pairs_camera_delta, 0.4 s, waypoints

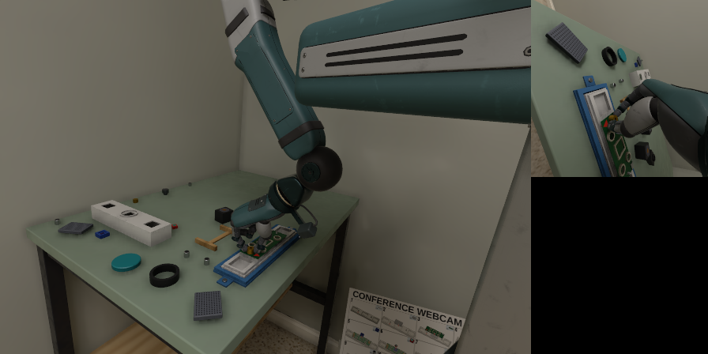R -33 149 569, -4 81 58, -99 -13 11, 3, tips 15 32 124, 16 58 125, 7 43 73. Base. Camera 1133, 8 -96 -26

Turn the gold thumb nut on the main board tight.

position x=+1 y=+0 z=+2 rotation rx=-31.1 ry=+34.7 rz=+26.2 grip=-3 thumb thumb_x=+5 thumb_y=+13 thumb_z=-4 index index_x=+1 index_y=-8 index_z=-3 middle middle_x=+0 middle_y=+0 middle_z=-4 | base forward=+0 left=+0 turn_left=+0.0
